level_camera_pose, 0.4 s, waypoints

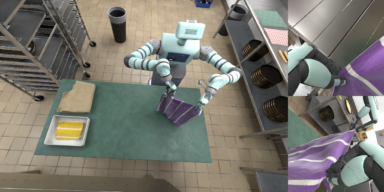R 216 761 379, -13 93 -34, 85 -7 -53, 0, tips 10 32 105, 17 40 105, 3 42 106. L 383 742 276, -24 88 -40, 47 47 75, 0, tips 12 -33 106, 18 -41 105, 5 -41 107. Base. Camera 1147, 6 90 43, 100 -7 0
R554690345487593466585493447000t500500500i500500500m500500500 L596685319476588460547547575000t500500500i500500500m500500500 B500500500

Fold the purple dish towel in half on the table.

R559694352488594469585494447000t504521492i498487494m501493496 L600690326477589462547545576000t502477490i498514493m500509495
